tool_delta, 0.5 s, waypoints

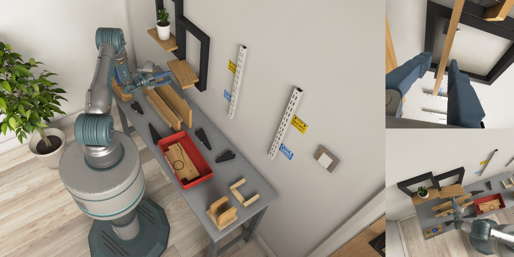R -113 1091 1307, 91 0 42, 1 -100 -1, 39. Base. Camera 1373, 2 77 64, 100 -2 0

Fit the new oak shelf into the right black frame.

R498495571499499500500 B500500500
